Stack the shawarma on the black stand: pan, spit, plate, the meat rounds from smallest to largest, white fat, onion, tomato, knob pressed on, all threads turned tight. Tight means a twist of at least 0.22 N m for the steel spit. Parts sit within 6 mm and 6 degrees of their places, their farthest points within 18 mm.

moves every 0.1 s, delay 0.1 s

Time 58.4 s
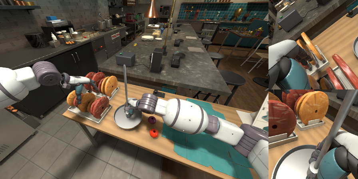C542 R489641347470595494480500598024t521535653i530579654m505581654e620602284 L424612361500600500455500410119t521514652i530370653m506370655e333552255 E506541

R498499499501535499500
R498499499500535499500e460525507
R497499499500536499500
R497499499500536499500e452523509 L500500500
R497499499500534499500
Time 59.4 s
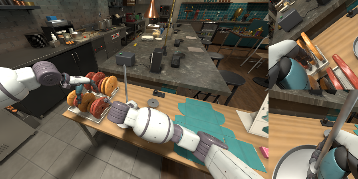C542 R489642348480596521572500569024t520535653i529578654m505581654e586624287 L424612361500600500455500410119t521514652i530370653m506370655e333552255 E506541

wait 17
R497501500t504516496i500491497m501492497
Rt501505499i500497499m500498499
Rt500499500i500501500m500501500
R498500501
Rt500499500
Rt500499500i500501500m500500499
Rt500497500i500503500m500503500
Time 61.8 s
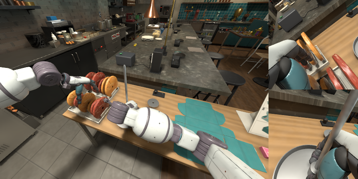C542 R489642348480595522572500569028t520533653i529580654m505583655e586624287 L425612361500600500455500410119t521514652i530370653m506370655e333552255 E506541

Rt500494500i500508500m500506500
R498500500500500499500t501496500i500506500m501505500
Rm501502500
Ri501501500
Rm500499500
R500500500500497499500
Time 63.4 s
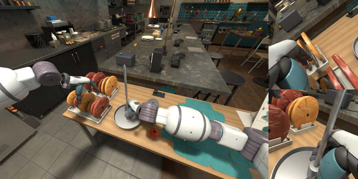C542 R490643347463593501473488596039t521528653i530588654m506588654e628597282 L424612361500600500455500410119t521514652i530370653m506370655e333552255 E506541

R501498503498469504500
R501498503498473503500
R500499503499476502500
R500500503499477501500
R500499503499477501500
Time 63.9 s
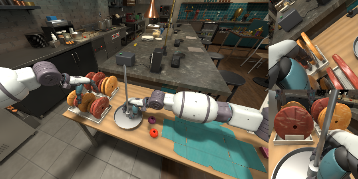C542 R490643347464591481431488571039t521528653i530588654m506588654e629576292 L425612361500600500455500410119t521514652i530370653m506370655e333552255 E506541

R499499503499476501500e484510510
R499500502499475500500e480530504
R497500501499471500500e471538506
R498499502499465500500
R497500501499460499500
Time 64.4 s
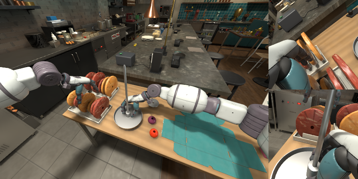C542 R490642348475591467408488538039t521528653i530588654m506588654e621584295 L424612361500600500455500410119t521514652i530370653m506370655e333552255 E506541

R495499502500458497500
R495500500500458495500t500504500i500497500m500496500
R495499500501459493500t500505500i500496500m500495500e439483536
R496499499502462492500i500496500m500495500e444480531
R497499499503467493500t500499500i500496500m500495500e452482524
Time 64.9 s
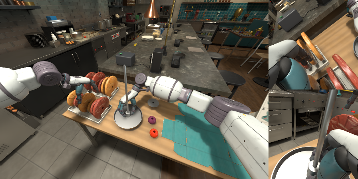C542 R490642347510592461408494461033t521531653i530585654m506584654e589583313 L425612361500600500455500410119t521514652i530370653m506370655e333552255 E506541

R498500499502478495500i500496500m500495500
R499500500501490496500i500496500m500495500
Ri500496500m500495500
Ri500495500m500501500
Rt500504499i500498499m500498499
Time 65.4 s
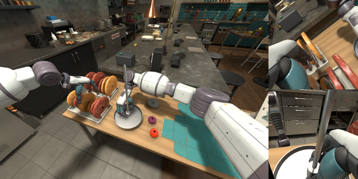C542 R490642347525591468421500438029t521530653i530580655m506579655e580580317 L425612361500600500455500411119t521514652i530370653m506370655e333552255 E506541

Rt501510498i500496498m500497498
R501500501501507500500t501514497i499492497m500494498
R501500501501517500500t501511498i499493498m500495498
R502500502500528500500t500508499i500495499m500496499e535505487
R503500502500536500500t501510499i500494499
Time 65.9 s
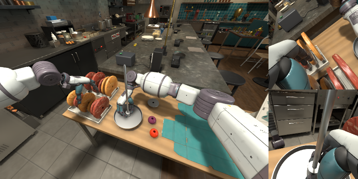C542 R490642347520591465413500451026t521532653i530579654m505579654e584581315 L425612361500600500455500410119t521514652i530370653m506370655e333552255 E506541

R503500502500541500500t501511497i500493498m501495498
R503500501500542501500t501512497i499492498e554504473
R504500500500542501500
R504500500500542501500
R503500500500540501500e543493475
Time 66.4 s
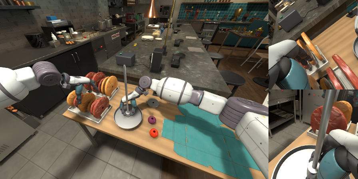C542 R490642348490591460404501527026t521532653i530579654m506579654e613582301 L425612361500600500455500411119t521514652i530370653m506370655e333552255 E506541

R503500499501537501500
R502500498501535501500e528500478
R502500498500534501500e519524472
R501500498500533500500e510547467
R501501498500534500500e502551468
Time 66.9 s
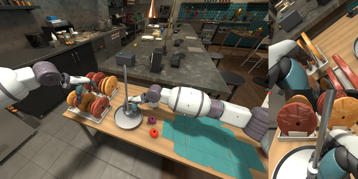C542 R490642348470591472433501575026t521532653i530578654m506579654e625584292 L425612361500600500455500411119t521514652i530370653m506370655e333552255 E506541

R502501498501537500500
R501501497501539500500
R500501497501540500500
R500500498500542500500
R500500498500542499500e462539497
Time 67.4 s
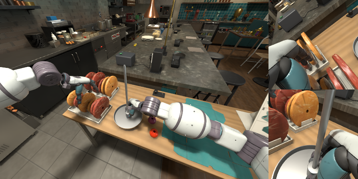C542 R490642348459591497494500600026t521532653i530578654m506579654e622606279 L425612361500600500455500411119t521514652i530370653m506370655e333552255 E506541

R499500498500542499500
R499500498501542499500e447533506
R499500498500540499500
R498500498500535498500e447522508
R498500499500526498500
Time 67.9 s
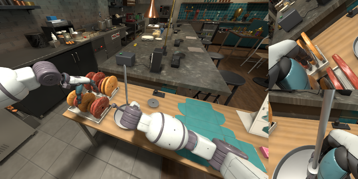C542 R491642348467591524561501579026t521532653i530578654m506578654e600625279 L425612361500600500455500410119t521514652i530370653m506370655e333552255 E506541

R499500499500514499500
hold
Rt503511498i500495498m500496499
R500500500500500499500t502509498i500496498
hold
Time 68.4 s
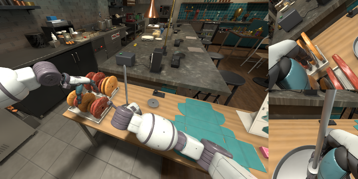C542 R490643348472591530574501567026t521532653i530578654m506579654e589629280 L425612361500600500455500411119t521514652i530370653m506370655e333552255 E506541

Ri500496499
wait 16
Re502497503
R500500501e507489510
Re510481517
Re511477520
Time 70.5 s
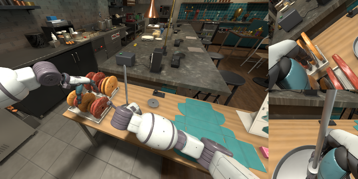C542 R490643348473591530574500567026t521532653i530579654m506579654e590627282 L425612361500600500455500410119t521514652i530370653m506370655e333552255 E506541

Rt502511498i500495499e511475520
Rt502512498i500494499e510474519
Rt502514497i499493498m500495498e508478516
R500501501
hold
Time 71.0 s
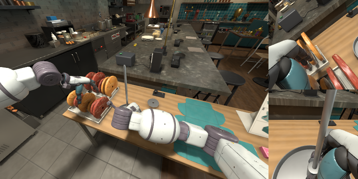C542 R490643348473591531574500567026t521532653i530578654m505579654e595615291 L425612361500600500455500410119t521514652i530370653m506370655e333552255 E506541

Ri500494498
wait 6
Rt502509498i500496499m500497499
R500500500t500502500i500499500m500499500
Rt500499500i500501500m500501500
hold
Rt500499500i500501500m500501500
Ri500501500m500501500
Rt500497500i500504500m500504500
Rt500495500i500507500m500508500
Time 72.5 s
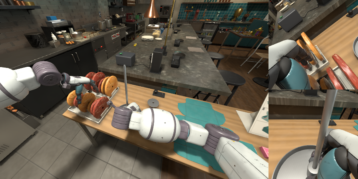C542 R491642348473591530574500567030t521529653i530580654m505580654e595614292 L425612361500600500455500410119t521514652i530370653m506370655e333552255 E506541

Rt501497500
Rt501500500m501504500
Rt500502500i500502500
Rt500502500
R500500500500497500500
R500500501501487499500e519488499
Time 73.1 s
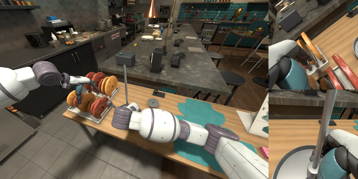C542 R490642348473591530574500567040t521528653i530588654m506588654e595614292 L425612361500600500455500410119t521514652i530370653m506370655e333552255 E506541

R501500501502476499500
R501500501503467499500e547472494
R502500501503461499500
R502499502502459500500e552464489
R501498501501458501500
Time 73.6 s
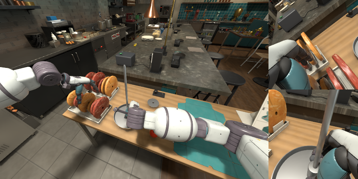C542 R490643348464592517531495595039t521528653i530588654m506588654e612604290 L425612361500600500455500411119t521514652i530370653m506370655e333552255 E506541

R500498502501458501500e540457494
R500499502500458501500
R500498503499461502500
R500498502499464502500e510449515
R500498503500469502500
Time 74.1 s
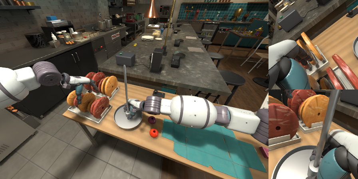C542 R490643347462592489461495592039t521528653i530588654m506588654e629583289 L424612361500600500455500410119t521514652i530370653m506370655e333552255 E506541

R500498503500475502500
R500499502499478501500
R500499502499479500500
R499499503499479500500
R499499502499478500500e489518504
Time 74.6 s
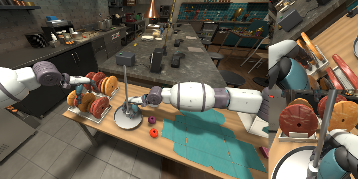C542 R490643348470592474426495567039t521528653i530588654m506588654e626562298 L425612361500600500455500410119t521514652i530370653m506370655e333552255 E506541

R498499502500477501500e488537499
R499500501500475501500e483541501
R499500501500469500500
R497500501500462500500
R495499501500458499500
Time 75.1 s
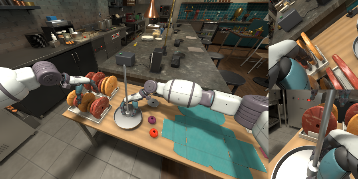C542 R490642348485591462403494525039t521528653i530588654m506588654e618576301 L424611361500600500455500411119t521514652i530370653m506370655e333552255 E506541

R495500501500458498500t500502500i500499500m500498500e444499531
R496500500500458496500t500505500i500496500m500495500e440491531
R497500500501460495500e442489527
R497500499502465495500t500504500i500496500m500495500
R498500499502473496500t500499500i500496500m500495500
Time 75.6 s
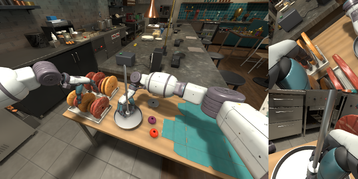C542 R490642347516592463411497454032t522531653i530584654m506583654e591577314 L425612361500600500455500410119t521514652i530370653m506370655e333552255 E506541

R499499500501485497500i500496500m500495500
Ri500496500m500499500
Ri500496500m500501500
Rt500502500i499500500m500499500
Rt500507499i499497499m500497499
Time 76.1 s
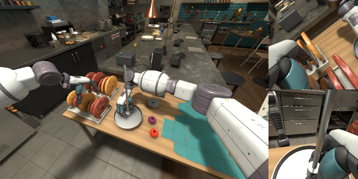C542 R490642347525591468421500439030t522530653i530580655m506581655e581575318 L425612361500600500455500411119t521514652i530370653m506370655e333552255 E506541

R500501501500503500500t500511498i500494498m500495499
R501501501500512500500e515499496
R502501501500523500500
R503500501500533500500t500511497
R503501501500539500500t501512497i499493498m500495498e552504479
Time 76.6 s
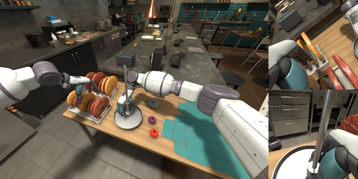C542 R490642347518591463410500457026t522532653i530579654m506579655e587575316 L425612361500600500455500410119t521514652i530370653m506370655e333552255 E506541

R503501501500542501500t501513497
R503500501501542501500e554497474
R503500500501542501500
R503500500500541501500e544486477
R503500500500536501500e534477484
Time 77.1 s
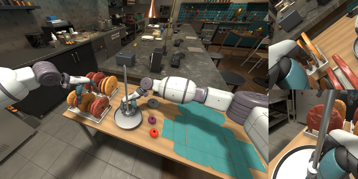C542 R490642348489591461404501529026t522532653i530579654m506579654e612575305 L424612361500600500455500411119t521514652i530370653m506370655e333552255 E506541

R502501499500530500500
R502501499501527500500
R502501498500526501500e517499488
R501501498500526501500e515524481
R501501498500526500500e511543476
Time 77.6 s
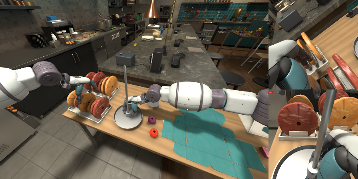C542 R490642348471591471431501573026t522533653i530579654m506579654e625566298 L425612361500600500455500410119t521514652i530370653m506370655e333551255 E506541

R501501498501529500500
R501501498501532500500
R501501498500534500500
R500501498500538499500
R500501498500541499500
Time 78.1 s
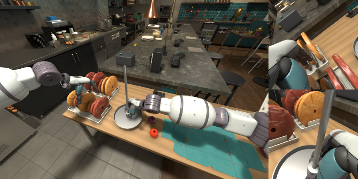C542 R490643348460591491480501598026t522533653i530579654m506579654e628587288 L425612361500600500455500411119t521514652i530370653m506370655e333552255 E506541

R500501497501542499500e466540502
R499501498501542499500
R499501498500542499500e451530514
R499501498500539499500e449523517
R499501499500534498500
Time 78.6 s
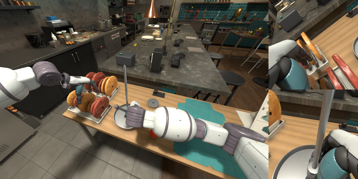C542 R491643348465591523557501582026t521532653i530579654m506579654e606608290 L425612361500600500455500410119t521514652i530370653m506370655e333552255 E506541

R499501499500525498500e461516509
R499501499499513498500
hold
R500501500500501499500t501511498i500495499
Rt501509498i500496499m500496499
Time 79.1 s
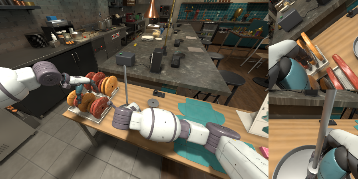C542 R490643348472591530574500567026t521532653i530579654m506579654e596613292 L425612361500600500455500411119t521514652i530370653m506370655e333552255 E506541

hold
Rt501511497i500494498
Rt501512497m501495498
Rt501513497i499493498
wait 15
Rt500508499i500496499m500497499
R500500501t500501500i500499500m500499500
Rt500499500i500501500m500501500
hold
Ri500501500m500501500
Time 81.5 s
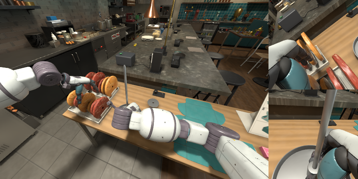C542 R490643348473591530574500567029t522530653i530580654m506580655e595613293 L425612361500600500455500410119t521514652i530370653m506370655e333552255 E506541

Rt500499500i500501500m500501500
Rt500496500i500504500m500505500
Rt500496500i500504500
Ri500504500
Rt501500500i500503500m500503500
Rt500502500i500503500
Rm500502500
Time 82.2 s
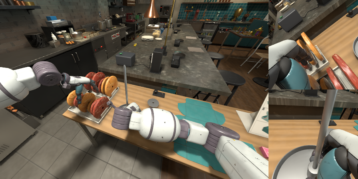C542 R490643348473591530574500567039t522527653i530586654m506586654e595613293 L425612361500600500455500411119t521514652i530370653m506370655e333552255 E506541

R500500500500496500500
R500500500500486500500
R501500501501475499500e535480496
R502500502502466499500
R502500501503461499500e553466490
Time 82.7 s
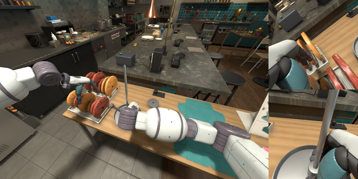C542 R490643348468592524556498583039t521528653i530587654m506588655e603609292 L425612361500600500455500411119t521514652i530370653m506370655e333552255 E506541

R502499501502459500500
R501499501501458501500e546460490
R500500502500457501500
R500499502500458502500e529454501
R500498502499461502500
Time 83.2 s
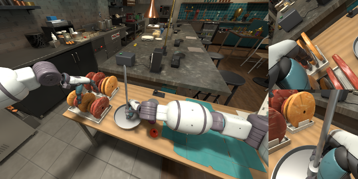C542 R490643348461592498485496599039t521528653i530587654m506588655e625590288 L424612361500600500455500410119t521514652i530370653m506370655e333552255 E506541

R500498503499465502500
R500498503499470502500
R500499503500475501500e495457519
R500499502500478501500
R500499502499479501500
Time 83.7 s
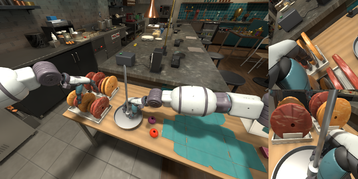C542 R490643348467592478436495577039t521528653i530587654m506588655e628567296 L425612361500600500455500410119t521514652i530370653m506370655e333552255 E506541

R499499502499479500500
R499499502500478500500e489521503
R498500501500477500500e488539499
R499501500499475500500e482541501
R498500501499468500500
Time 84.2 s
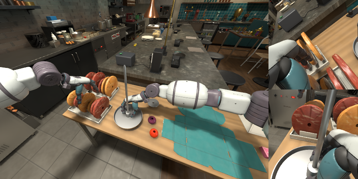C542 R490643348478592466411496546039t521528653i530587654m506588655e622569300 L425612361500600500455500410119t521514652i530370653m506370655e333552255 E506541

R497499501500461500500
R495500501500458500500e450507528
R495500501500458498500t500502500i500499500m500497500e445499530
R496500500500459497500t500505500i500497500m500495500e441493530
R497500499501461496500i500497500m500495500e443490526
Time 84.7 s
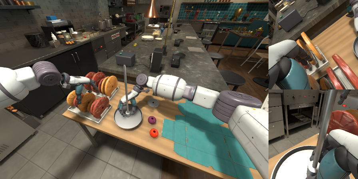C542 R490642347508592460404496472035t522530653i530586654m506585655e596577312 L425612361500600500455500410119t521514652i530370653m506370655e333552255 E506541

R498500499501465496500t500499500i500497500m500495500
R498500499501473496500i500497500m500495500
R498500500501486497500i500497500m500495500
Ri500497501m500499500
Ri500497500
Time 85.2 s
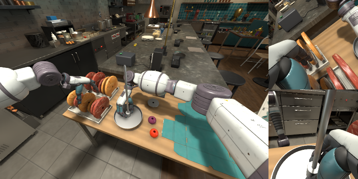C542 R490642347525591468421500438031t522529653i530582654m506579655e581575318 L425612361500600500455500410119t521514652i530370653m506370655e334552255 E506541

Ri500495500
Rt500501500i500499500m500499500
R501500501500504500500t500505499i500496499m500497499
R502500501500513500500t500511498i500493498m500495498e518500495
R503501501500524500500t501514497i500491497m500494498
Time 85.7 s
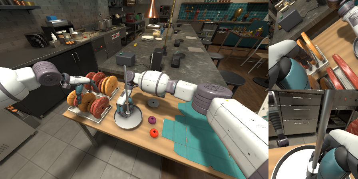C542 R490643347523591466417500444027t521531653i530579655m506579654e584575317 L425612361500600500455500410119t521514652i530370653m506370655e334552255 E506541

R503500502500534500500
R503500501500540501500t502513497i500491497e554503478
R504500501500542501500
R504500500500542501500
R503500500500542501500m501494498e550493474
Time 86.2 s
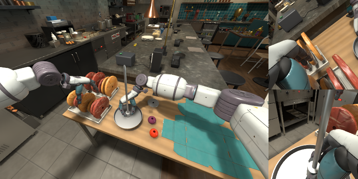C542 R490643348501591459400501501026t521532653i530579654m505579654e602576310 L425612361500600500455500411119t521514652i530370653m506370655e333552255 E506541

R503500499501540501500
R503500499501535501500e534476485
R502500499500530501500
R502500498500528501500
R501500498500527500500e517501486
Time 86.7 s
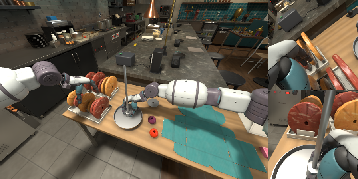C542 R490643348476591467420501560026t521532653i531578654m506578654e622568301 L425612361500600500455500411119t521514652i530370653m506370655e333552255 E506541

R501500497500526500500e514527480
R501500497500526501500e511545475
R501501497501529501500
R501500497501532500500
R500501497500535500500
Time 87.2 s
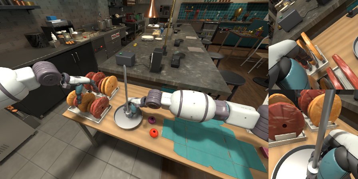C542 R490643348463591484463500593026t521532652i531579654m506579655e628583289 L425612361500600500455500411119t521514652i530370653m506370655e333552255 E506541

R500501497500538500500
R500500497501541500500e475542495
R499500497501542499500
R498500498500542499500t503513498i499491498e456537508
R498501498500542499500e450529515
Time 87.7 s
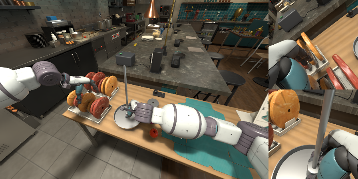C542 R491643348461591512532501595026t521532653i530578654m506578654e615604287 L425612361500600500455500411119t521514652i530370653m506370655e333552255 E506541

R498501498501540499500e449523517
R498500498501534499500
R498500499500524499500
R498501500500512499500
R499501500500504499500
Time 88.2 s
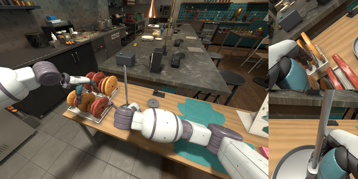C542 R491643348471591530573501568026t521531653i530578654m506578654e598613291 L425612361500600500455500410119t521514652i530370653m506370655e333552255 E506541

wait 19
Rt502509498i499495498m500497499
R499500501t500501500i500499500m500499500
Rt500499500i500501500m500501500
hold
Rt500499500i500501500m500501500
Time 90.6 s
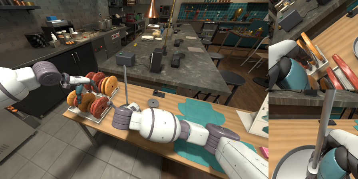C542 R491643348473591530574500567029t522530653i530579655m506579655e595614292 L425612361500600500455500410119t521514652i530370653m506370655e333552255 E506541

Ri500501500m500501500
Rt501496500i500504500m500504500
Rt500495500i500507500m500509500
Rt500497500
Rt500501500i500504500m500504500
hold
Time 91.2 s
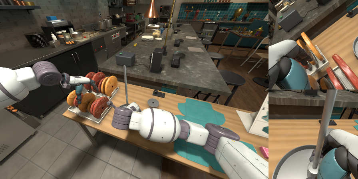C542 R490643348473591530574500567042t522525653i530587655m506588655e595614292 L425612361500600500455500411119t521514652i530370653m506370655e333552255 E506541

Rt500502500
R500500500500496500500e506494502
R500500500501486499500e520486500
R501500501502475499500
R502500502502466499500e547473492
R502500501502461499500e552467490
